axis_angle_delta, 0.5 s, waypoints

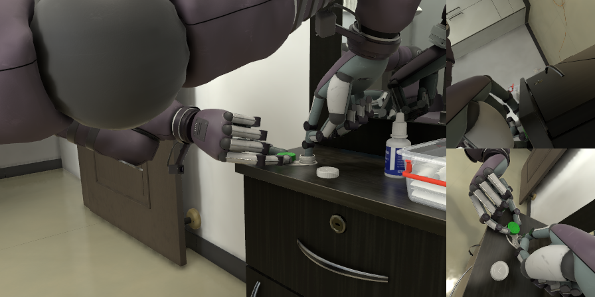R 656 -509 648, -9 -11 -99, 61 78 -14, 0, tips 34 88 106, 29 117 141, 6 31 67, -9 30 62, -21 30 57. L 670 -406 636, 55 -81 -21, 82 57 -2, 11, tips 15 -23 139, 17 -60 140, 7 -38 65, -9 -36 57, -23 -36 52. Camera 92 -680 789, 81 54 -21, 55 -84 -4

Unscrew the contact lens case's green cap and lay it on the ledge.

right position: -1.1 0.4 -0.9; rotation: -0.27 0.24 -0.93 7.2; thumb: 0.0 0.0 0.0; index: 0.0 -0.5 0.2; middle: 0.0 0.0 0.0; ring: 0.0 0.0 0.0; little: 0.0 0.0 0.0
left position: 0.2 0.0 0.0; rotation: 0.07 -0.28 0.96 0.8; gripper: 0.0; thumb: 0.2 -2.8 -0.9; index: 0.2 2.7 -1.3; middle: 0.0 0.0 -0.1; ring: 0.0 0.0 0.0; little: 0.0 0.0 -0.1
